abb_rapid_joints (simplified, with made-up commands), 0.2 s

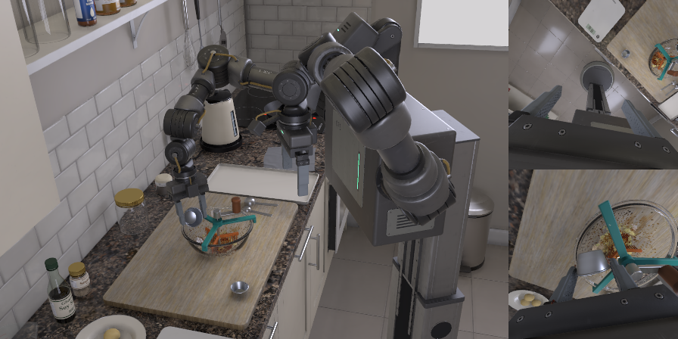R joints 105 38 -123 105 -58 13 -132, 504 -264 143, -5 17 -98, -95 -31 0, 59. L joints 146 26 -90 132 -68 53 -153, 302 137 464, 0 0 -100, 0 -100 0, 110. Torso joints 876. Base. Camera 578 1158 1063, -16 -86 -48, -98 21 -5
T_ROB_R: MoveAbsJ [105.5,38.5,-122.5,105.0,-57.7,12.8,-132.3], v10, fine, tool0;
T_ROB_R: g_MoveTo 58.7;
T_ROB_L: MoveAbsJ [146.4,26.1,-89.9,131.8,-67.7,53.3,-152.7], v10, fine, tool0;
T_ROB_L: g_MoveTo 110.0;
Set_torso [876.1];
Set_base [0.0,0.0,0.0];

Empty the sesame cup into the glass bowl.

T_ROB_R: MoveAbsJ [100.5,47.7,-119.5,98.2,-49.7,26.7,-140.6], v200, fine, tool0;
T_ROB_R: g_MoveTo 49.2;
T_ROB_L: MoveAbsJ [146.4,25.9,-89.9,131.7,-67.7,53.3,-152.8], v10, fine, tool0;
